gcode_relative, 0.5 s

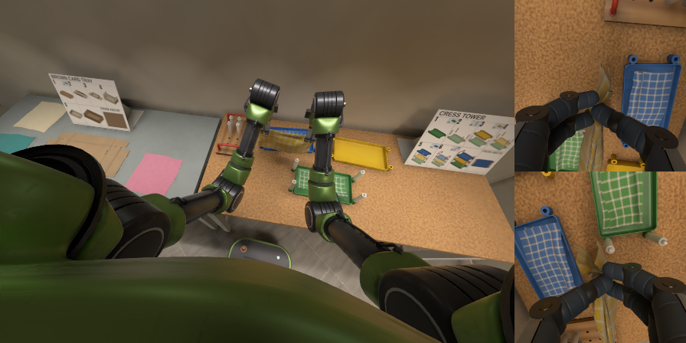R 599 -95 272, 0 0 -100, -100 5 0, 0, tips 0 4 141, 12 11 144, -12 11 146. L 599 96 272, 0 0 -100, 100 4 0, 0, tips 0 0 140, 12 -10 144, -12 -12 143. Base. Camera 97 17 845, 45 10 -89, 22 -97 0

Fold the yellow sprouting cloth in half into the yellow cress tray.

T1 G91 G1 X0.0 Y-1.0 Z-0.1
T2 G91 G1 X0.0 Y-1.0 Z0.1
M100 (base) 31.2 -143.2 -0.3
